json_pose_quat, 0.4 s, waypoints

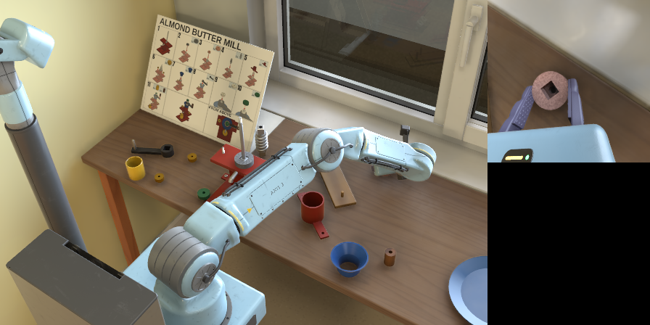R 797 -134 17, 50 50 -71, 71 -71 0, 52. Camera -475 -620 1295, 56 46 -68, 58 -81 -7
{"arm": {"position": [0.797, -0.134, 0.017], "rotation": [0.146, -0.853, -0.353, -0.355], "gripper": 0.052}}

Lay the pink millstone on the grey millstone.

{"arm": {"position": [0.729, -0.054, 0.127], "rotation": [0.161, -0.837, -0.392, -0.348], "gripper": 0.043}}
